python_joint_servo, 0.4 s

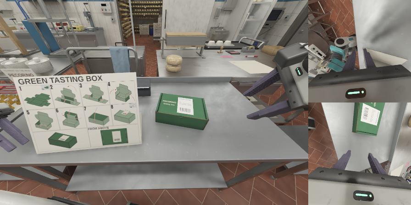R joints 138 55 -113 120 -80 81 -29, 457 -233 1032, 42 0 -91, 91 1 42, 70. L joints 77 97 -85 66 123 -116 -88, 223 558 883, -22 -63 -74, 82 29 -49, 31. Torso joints 277. Base. Head 13 41. Camera 153 19 1254, 73 16 -66, 22 -98 0
right.servo_j([2.413, 0.961, -1.966, 2.094, -1.401, 1.406, -0.504])
right.gripper.move(0.070)
left.servo_j([1.345, 1.690, -1.479, 1.155, 2.144, -2.016, -1.535])
left.gripper.move(0.031)
torso.move(0.277)
base.move(0.000, 0.000, 0.000)
head.move(0.219, 0.721)

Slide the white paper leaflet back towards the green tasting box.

right.servo_j([2.413, 0.961, -1.967, 2.094, -1.401, 1.405, -0.504])
left.servo_j([1.138, 1.882, -1.203, 1.420, 2.020, -2.006, -1.405])
left.gripper.move(0.073)
